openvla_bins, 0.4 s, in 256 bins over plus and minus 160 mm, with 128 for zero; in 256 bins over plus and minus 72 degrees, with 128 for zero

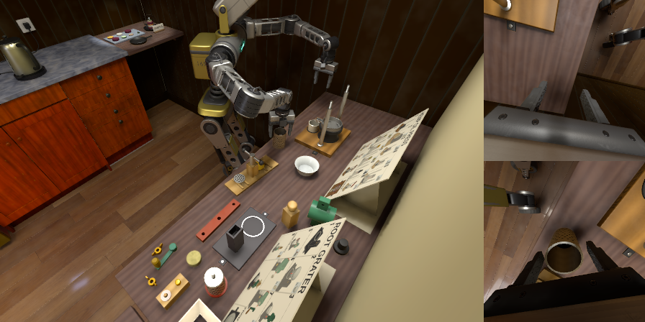R 186 -133 1195, 3 69 72, 100 -8 3, 82. L 440 -427 1342, 3 69 72, -76 -45 47, 65. Base. Camera 846, -4 -69 -72

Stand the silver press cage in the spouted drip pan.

128 128 128 128 128 128 125 128 128 128 128 128 128 150 128 128 128
